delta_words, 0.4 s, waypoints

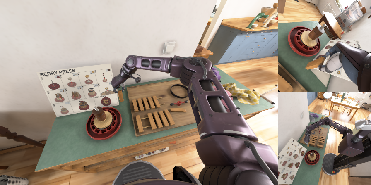R -120 406 386, -6 99 12, -92 -1 -39, 13, tips 12 21 105, 13 55 106, 6 37 56, -9 35 50, -18 34 46. Base. Camera 1380, 0 74 68, 100 0 0

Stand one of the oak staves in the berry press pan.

R left 111 up 4 near 59 ccw 15 close 12t501509498i501491498m500500499r500500499l501500499 B500500500
